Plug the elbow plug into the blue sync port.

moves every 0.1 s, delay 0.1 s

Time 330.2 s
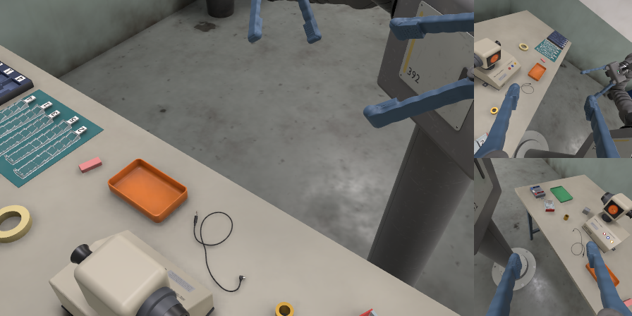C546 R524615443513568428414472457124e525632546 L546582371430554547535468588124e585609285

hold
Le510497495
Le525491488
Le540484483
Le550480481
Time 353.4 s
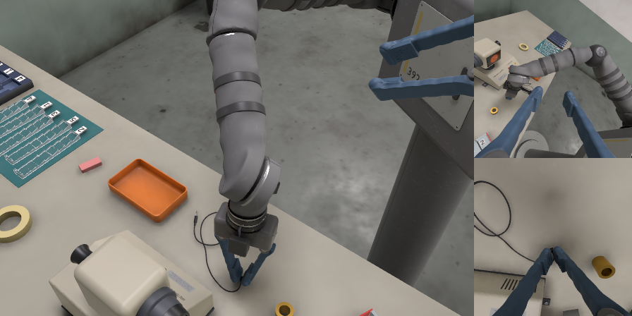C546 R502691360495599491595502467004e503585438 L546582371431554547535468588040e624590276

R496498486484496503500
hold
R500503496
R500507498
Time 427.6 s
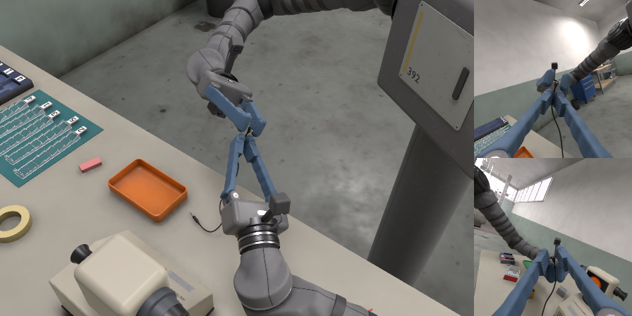C546 R507626395534479409418446482014e516638532 L503634396487474596586544524001e589659304

hold
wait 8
R500501501
hold
hold
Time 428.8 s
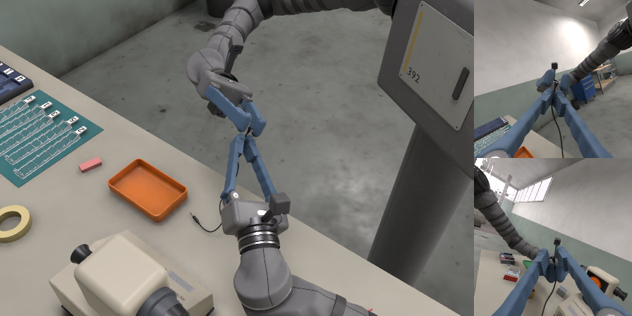C546 R508626395534479409418446482014e516638532 L503634396487474596586544524001e589659304

hold
R499500500500500500493
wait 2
R500500500
hold
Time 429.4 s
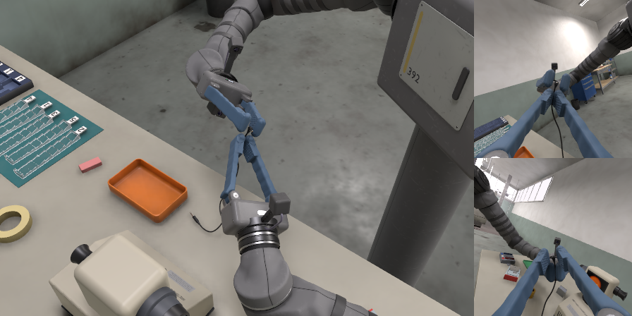C546 R507627395534479409418446482011e516638533 L503634396487474596586544524001e589659304

hold
hold
hold
hold
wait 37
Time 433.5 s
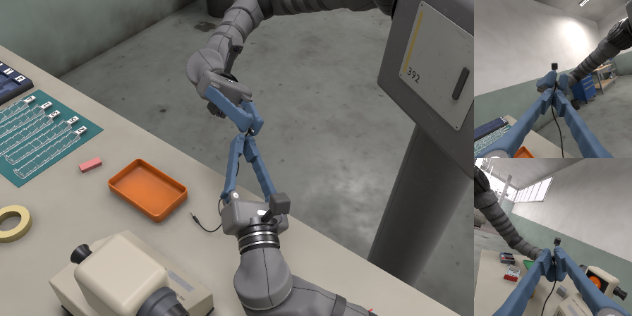C546 R507627395534479409418446482005e516638533 L503634396487474596586544524000e589659304

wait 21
R500500500500500500506
hold
hold
hold
hold
hold
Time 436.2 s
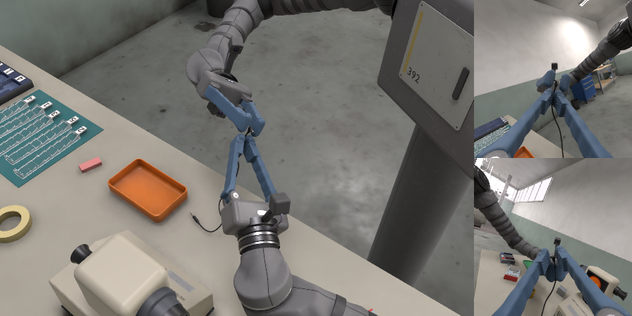C546 R507627395534479409418446482012e516638533 L503634396487474596586544524000e589659304

hold
R500500499
hold
hold
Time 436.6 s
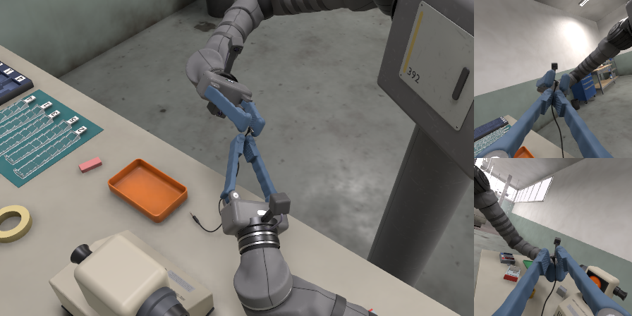C546 R507627395534479409418446482012e516638533 L503634396487474596586544524000e589659304

hold
hold
hold
hold
hold
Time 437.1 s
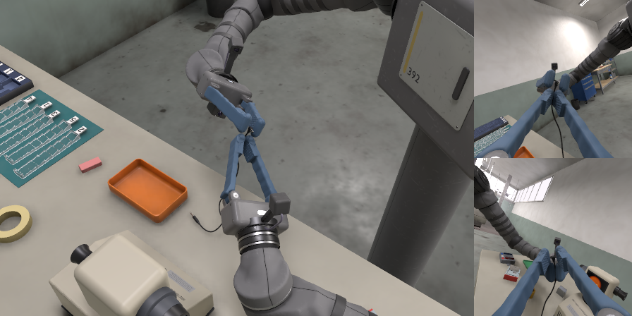C546 R507627395534479409418446482012e516638532 L503634396487474596586544524000e589659304

hold
hold
hold
hold
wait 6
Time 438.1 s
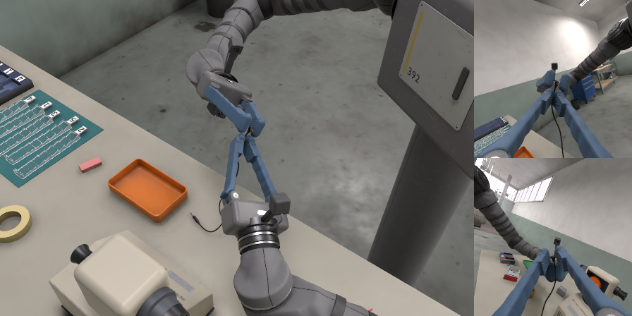C546 R507627395534479409418446482012e516638532 L503634396487474596586544524000e589659304

hold
hold
hold
hold
hold
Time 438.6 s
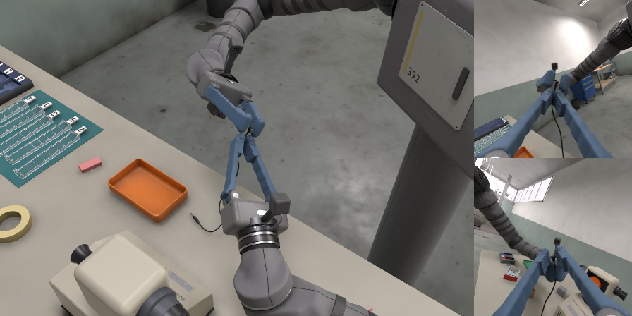C546 R507627395534479409418446482012e516638532 L503634396487474596586544524000e589659304

hold
hold
hold
hold
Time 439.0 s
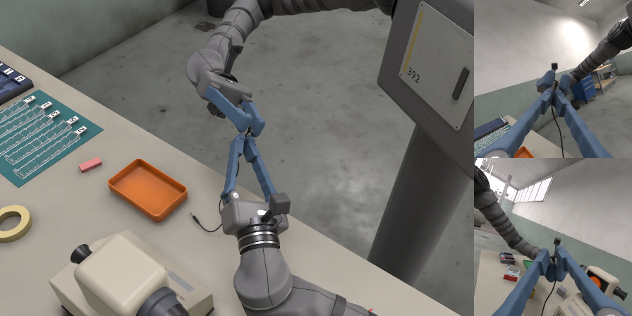C546 R507627395534479409418446482012e516638532 L503634396487474596586544524000e589659304

hold
hold
hold
hold
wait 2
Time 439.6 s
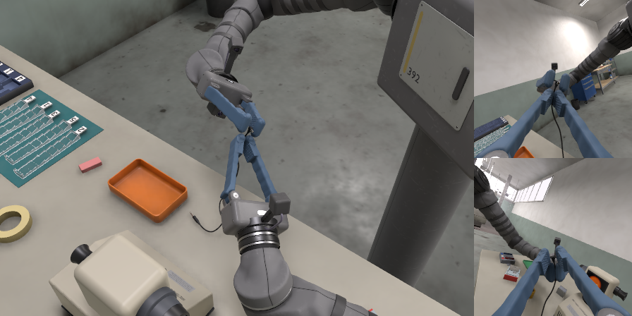C546 R507627395534479409418446482012e516638532 L503634396487474596586544524000e589659304

hold
hold
hold
hold
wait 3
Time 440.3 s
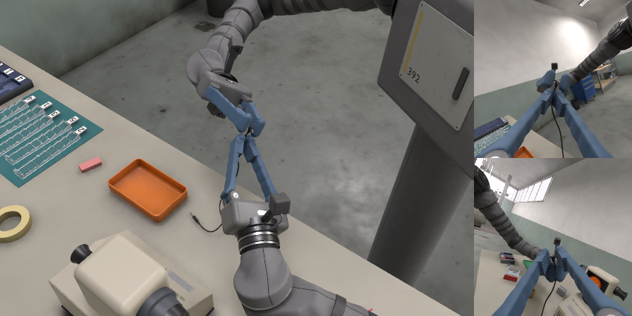C546 R507627395534479409418446482012e516638532 L503634396487474596586544524000e589659304

hold
hold
hold
hold
hold
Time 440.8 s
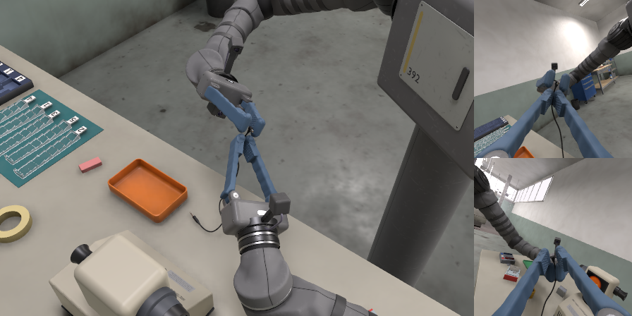C546 R507627395534479409418446482012e516638532 L503634396487474596586544524000e589659304

hold
hold
hold
hold
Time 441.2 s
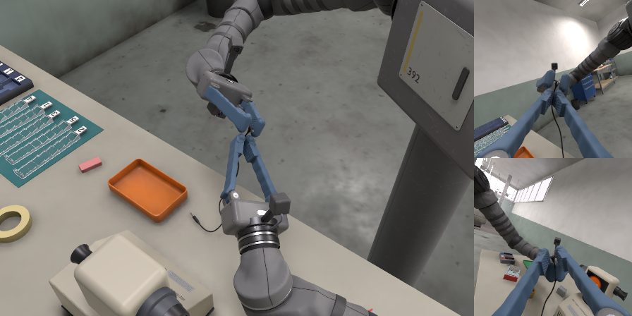C546 R507627395534479409418446482012e516638532 L503634396487474596586544524000e589659304

hold
hold
hold
hold
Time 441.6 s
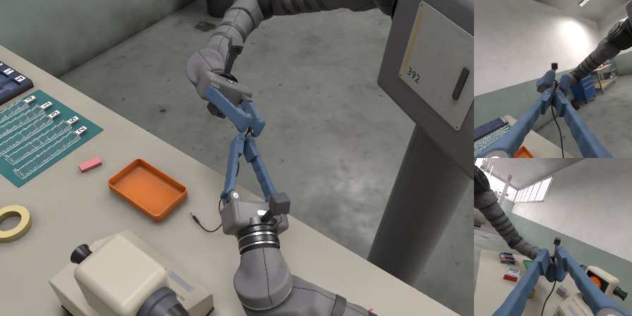C546 R507627395534479409418446482012e516638532 L503634396487474596586544524000e589659304

hold
hold
R500500500504498502500
R501500500508497503500
R501500500511496505500
